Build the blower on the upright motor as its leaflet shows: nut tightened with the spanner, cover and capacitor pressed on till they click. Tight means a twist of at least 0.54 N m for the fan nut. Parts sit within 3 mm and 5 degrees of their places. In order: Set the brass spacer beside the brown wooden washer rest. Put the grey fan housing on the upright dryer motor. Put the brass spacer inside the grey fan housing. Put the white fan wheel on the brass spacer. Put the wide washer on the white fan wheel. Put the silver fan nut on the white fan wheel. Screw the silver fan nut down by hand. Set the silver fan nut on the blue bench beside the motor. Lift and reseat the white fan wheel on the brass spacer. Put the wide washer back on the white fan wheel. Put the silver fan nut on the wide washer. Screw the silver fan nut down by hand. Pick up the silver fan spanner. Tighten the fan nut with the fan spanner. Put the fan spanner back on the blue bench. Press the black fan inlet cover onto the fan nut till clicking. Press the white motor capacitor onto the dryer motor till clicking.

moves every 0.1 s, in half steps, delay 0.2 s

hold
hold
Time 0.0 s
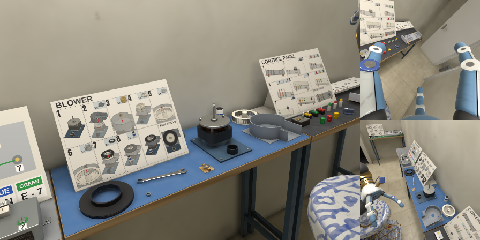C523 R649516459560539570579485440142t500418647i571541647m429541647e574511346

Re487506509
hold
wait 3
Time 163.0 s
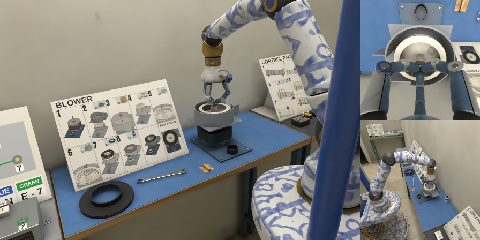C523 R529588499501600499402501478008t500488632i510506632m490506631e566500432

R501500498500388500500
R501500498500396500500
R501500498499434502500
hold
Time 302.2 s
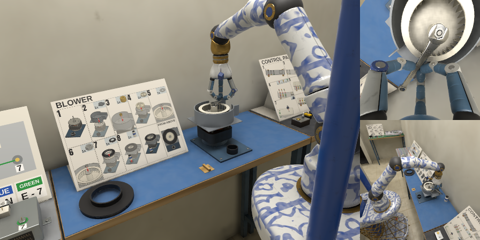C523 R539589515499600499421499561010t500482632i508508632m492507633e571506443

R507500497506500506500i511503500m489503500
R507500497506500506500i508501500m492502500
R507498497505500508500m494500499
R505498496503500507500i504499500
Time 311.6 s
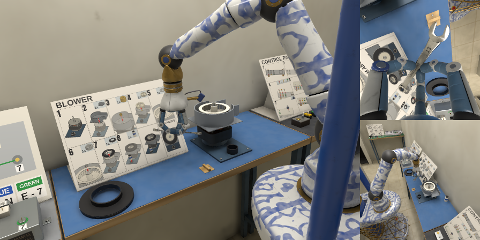C523 R490600455499600500479500402007t500482634i508505632m494505632e559501429

R465564454500452500500
R471564463501460503500
R480562476501468503500
R487556483500474500500
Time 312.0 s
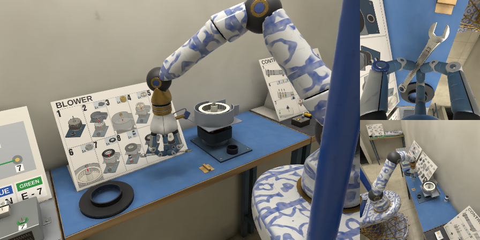C523 R482616444499600500519500402007t500482634i508505632m494505632e551508433

R494550491500482500500
R498544496500488500500
R501536498
R500528500501498503500
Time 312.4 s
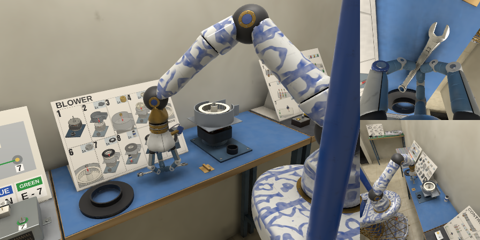C523 R480627442500600500531500405007t500482634i508505632m494505632e545514436

R501516498
hold
hold
hold
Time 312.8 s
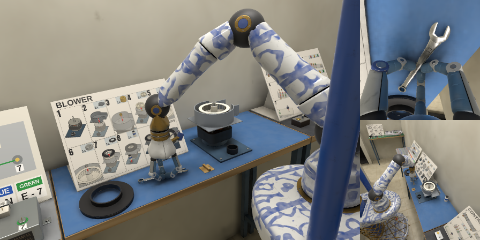C523 R480629442499600500532500405008t500482633i508506633m494506632e544515437

R500500500
hold
hold
hold
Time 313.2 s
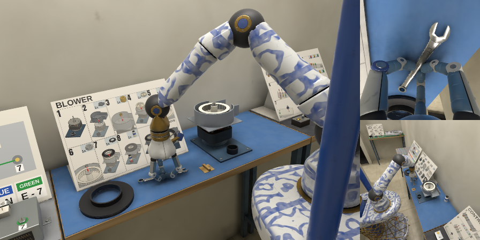C523 R480629442499600500532500405008t500482633i508506633m494506632e544515437

hold
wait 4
Rt500505497i498498497m502497497
Rt500500498i504501499m495501499
Rt500496499i510505500m488504500
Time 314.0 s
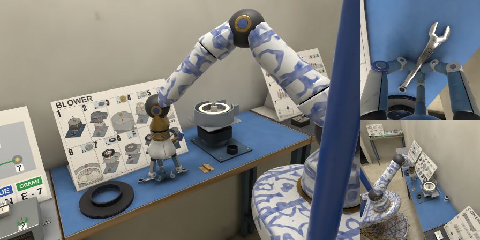C523 R480629442499600500532500405008t500482633i508506632m494506632e544515437

Rt500495500i512505501m487505501
Rt500495500i510505501m488505501
Rm494503500
Rt500499500i502501500m498501500
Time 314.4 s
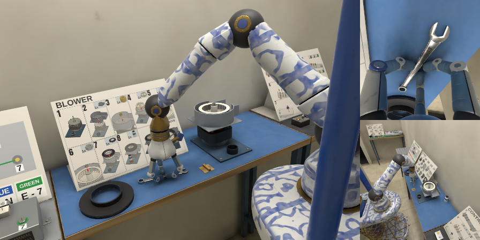C523 R480629442499600500532500405026t500478633i518510632m482510632e544515437

hold
R500490500
R500474500
R497458498501510506500t500494500i505503500m495503500
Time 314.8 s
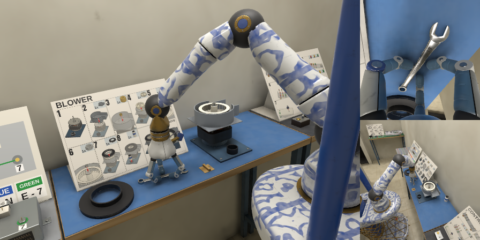C523 R480629442499600500532500405030t500477633i520512633m480511632e544515436

R492446495505524515500t500490502i510506503m490506503
R482440487509538531500t500487507i514508510m486509510
R469440478511552550500t500485513i516509514m484509514
R457444471503564556500t500483511i516509510m484509510
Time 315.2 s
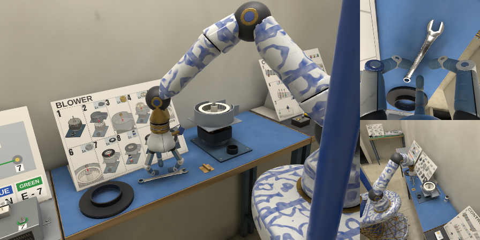C523 R479619442491600503520505402044t500470634i526515634m474515634e551506430

R446450466488570556500t500482507i515509505m485509505
R435460464475576543500t500483502i515509501m485509501
R427468459461578528500t500488500
R420478459455578507500t500492499
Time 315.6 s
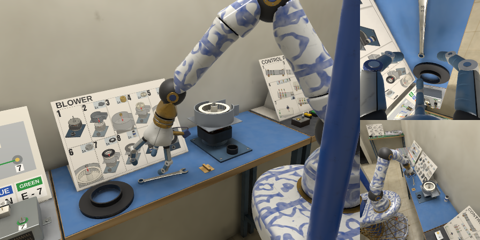C523 R468608435457589514469500405087t500449647i545526647m455526647e554498414

R420486462454576487500t500496500m498501500
R424494459459568472500
R429502463467560458500
R436512467477550455500
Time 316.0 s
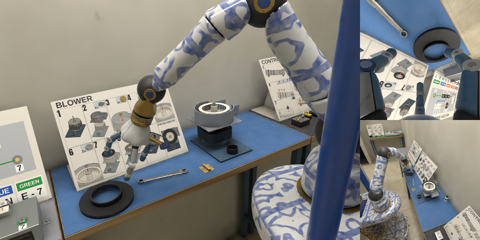C523 R451604426465593508422476443107t500439647i554531647m446531646e540506412

R446526473484542462500
R464536482491532473500
R482538491496518488500
R494530498499508497500
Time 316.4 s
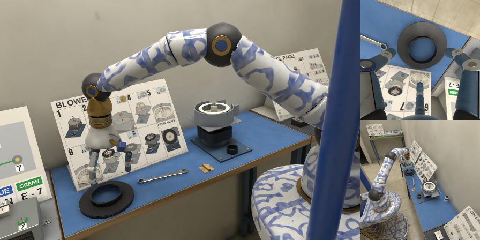C523 R439608418499600499402499481108t500438647i554531646m446531647e519529410

R499514502502502501500
hold
hold
hold
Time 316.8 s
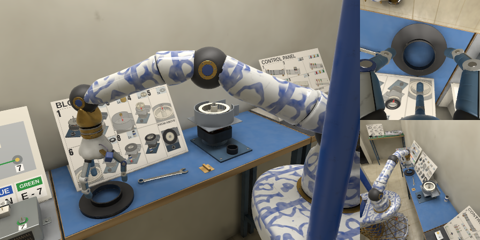C523 R438613418500600499401500484108t500438647i554531646m446531647e517533409

hold
R502500501
R503500502
hold
hold
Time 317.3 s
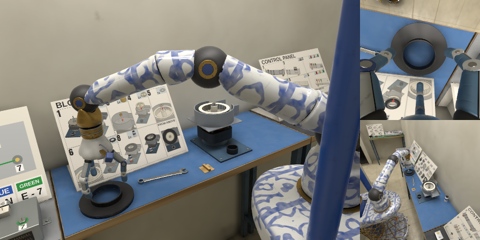C523 R438613418500600499401500484108t500438647i554531646m446531647e517532409

hold
R500510500
R500522500
R500528500
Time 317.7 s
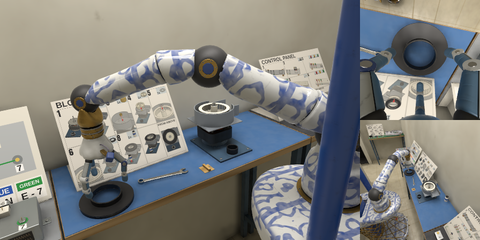C523 R438613418500600499401500484108t500438647i554531646m446531647e517533409

R501530498
R501530498
R500528500
R500522500
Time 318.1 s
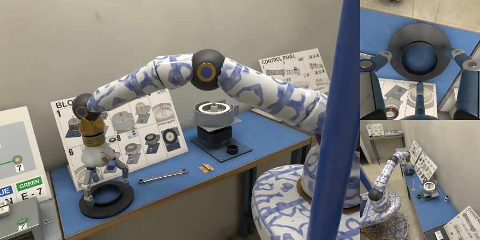C523 R438620418500600499401500484108t500438647i554531646m446531647e516535410

R500516500
hold
hold
hold
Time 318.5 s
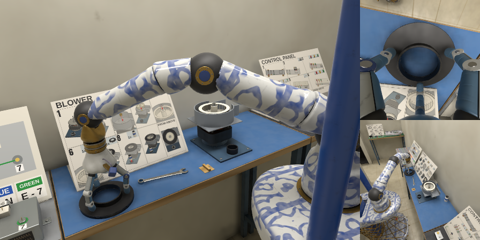C523 R438624418500600499401500484108t500438647i554531646m446531647e515536410

R500500500t500508500i495497500m505497500
Rt500514500i490494500m510494500
Ri489494500m510494500
Rt500498500i498499500m502499500
Rt500501500i494496500m507496500
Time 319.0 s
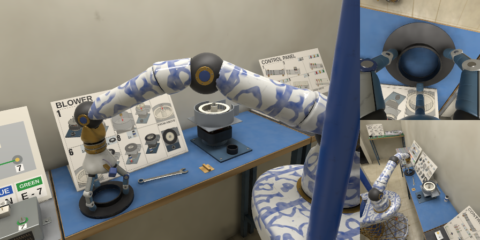C523 R438624418500600499401500484090t500448647i546527646m453527647e515536410

Rt500509499i486491499m515491499
Rt500514499i482489498m519489498
Rt500515498i478488496m522488496
Rt500518498i478488496m522488496
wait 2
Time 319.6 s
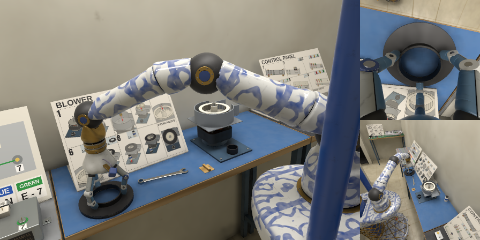C523 R438624418500600499401500484087t500448647i545525647m455526647e515536410

R502484501
R503468502
R516458512
R529456525
R543452537
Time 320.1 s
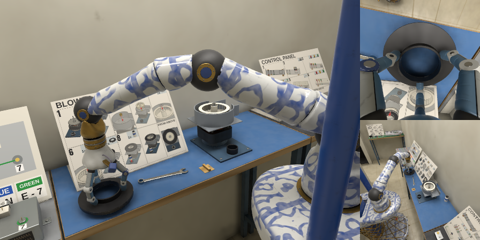C523 R439618419500600499401499484087t500448647i545525647m455526647e517532410

R554450546
R561448553
R567446559
R570448561
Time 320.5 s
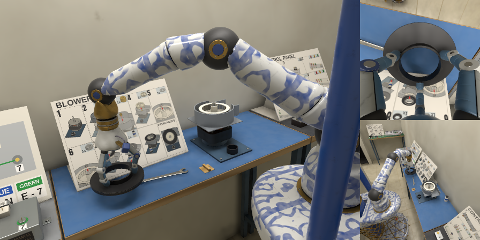C523 R452606430499600499401499484087t500448647i545526647m455526647e527520415

R572450562
R572452562
R572454562e550462508
R572456562
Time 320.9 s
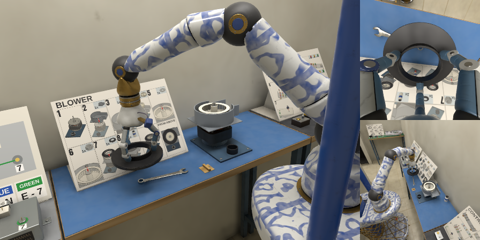C523 R465597442499600499401499484087t500448647i545526647m455526647e540509419

R571458564
R573458565
R573460565
R576462564
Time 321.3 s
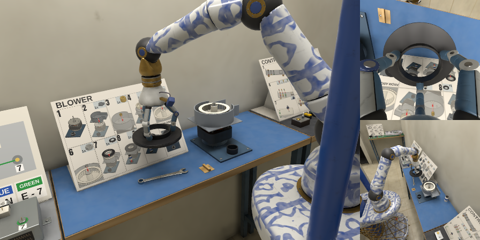C523 R481588456499600499401499484087t500448647i545526647m455526647e551502420

R576464564
R574464563
R573466565
R574470566
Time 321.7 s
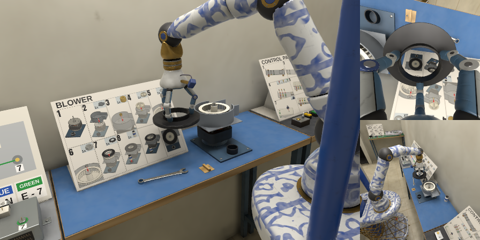C523 R497580471499600499401499484087t500448647i545526647m455526647e560498422

R576472567
R578478568
R576484567
R572494562
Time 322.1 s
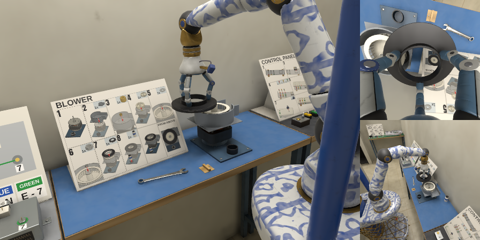C523 R516573487499600499401499484087t500448647i545526647m455526647e566497425

R564504557
R547522541
R532534527
R518536513
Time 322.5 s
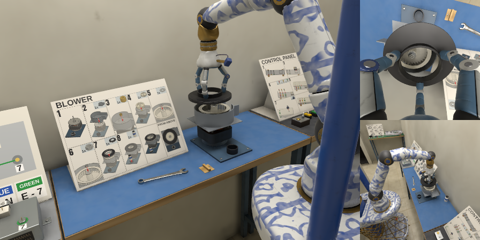C523 R528576498500600499401500484087t500448647i545526647m455526647e570498430

R506530506
R500516500
hold
hold
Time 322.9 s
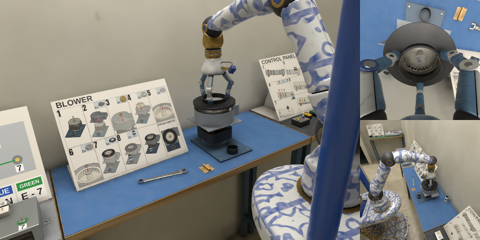C523 R529582499500600499401500484087t500448647i545526647m455526647e570499432

R500500500
hold
R500504500502500501500
R499508502
